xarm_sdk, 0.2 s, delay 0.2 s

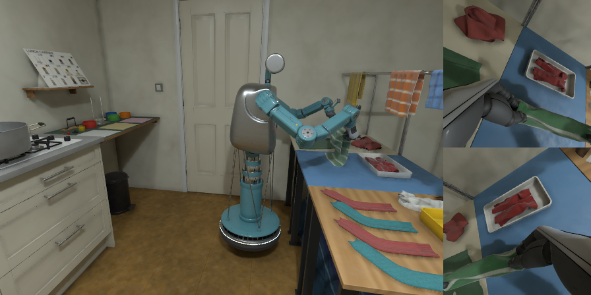R 558 -119 977, -14 91 -39, 55 -26 -79, 0, tips 15 42 126, 20 53 126, 3 49 126. L 558 112 975, -14 -91 -39, -55 -26 79, 0, tips 15 -38 126, 21 -51 126, 5 -50 125. Base. Camera 74 -1643 1322, -17 94 -29, 98 18 0
right.set_servo_cartesian([557.8, -119.3, 977.3, -116.5, -27.8, 21.9])
right.set_gripper_position(0)
right.move_thumb(14.9, 42.2, 125.7)
right.move_index(19.9, 52.6, 126.3)
right.move_middle(3.1, 48.8, 126.1)
left.set_servo_cartesian([558.5, 112.1, 975.4, 116.4, -27.7, -22.0])
left.set_gripper_position(0)
left.move_thumb(15.2, -38.0, 125.6)
left.move_index(20.7, -51.3, 125.9)
left.move_middle(4.5, -50.1, 125.0)
base.move(0.0, 0.0, 0.0)

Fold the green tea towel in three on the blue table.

right.set_servo_cartesian([585.7, -119.1, 954.8, -116.6, -27.8, 21.8])
right.move_thumb(17.4, 65.8, 116.9)
right.move_index(19.6, 35.5, 119.3)
right.move_middle(4.3, 41.5, 122.0)
left.set_servo_cartesian([586.4, 112.0, 953.0, 116.5, -27.8, -21.8])
left.move_thumb(17.1, -61.7, 116.6)
left.move_index(19.5, -36.1, 119.9)
left.move_middle(4.8, -44.2, 121.9)
